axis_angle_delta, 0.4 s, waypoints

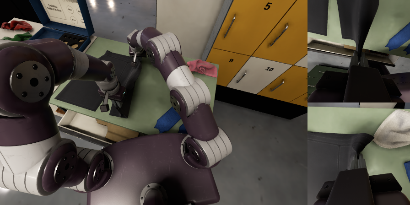R 659 -36 247, 41 -6 -91, -21 -98 -3, 4. L 324 98 313, 1 0 -100, -43 -90 0, 9. Base. Head -10 62. Camera 6 -11 874, 46 -8 -88, -17 -99 0

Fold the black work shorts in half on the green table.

right position: -0.1 0.0 0.1; rotation: -0.33 -0.83 -0.44 0.1; gripper: 0.4
left position: -0.1 -0.1 0.0; gripper: 0.5
base: 0.0 0.0 0.0
